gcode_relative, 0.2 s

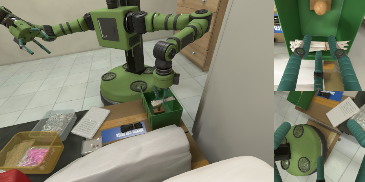R 493 -75 655, -13 76 -63, 99 14 -4, 102. L 325 467 421, 0 0 -100, -97 24 0, 36. Camera 740 648 834, -62 -48 -62, -55 83 -10

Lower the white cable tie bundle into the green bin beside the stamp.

T2 G91 G1 X0.8 Y-0.5 Z-20.1 A0.0 B0.0 C0.0 S0.0
